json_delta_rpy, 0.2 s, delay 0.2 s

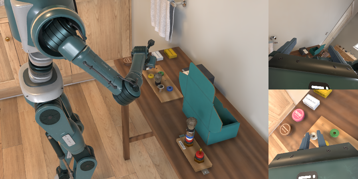R 488 9 46, 40 51 -76, 77 -64 -2, 25. L 388 209 520, 65 -76 -7, -73 -64 23, 110. Base. Camera -71 -1198 962, 29 72 -63, 93 -38 -1

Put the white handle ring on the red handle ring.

{"right": {"position": {"x": -21.5, "y": -40.6, "z": 6.0}, "grip": 0.00}}
